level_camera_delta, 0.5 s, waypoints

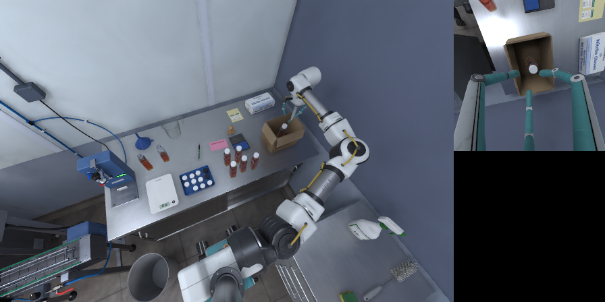R 368 797 705, 3 99 11, 30 -11 95, 52, tips 0 -33 199, 28 16 199, -28 16 199. Base. Camera 1998, 0 86 51, 100 0 0

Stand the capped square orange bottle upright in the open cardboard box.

R493474481499500500499t500500500i500500500m500500500 B500500500
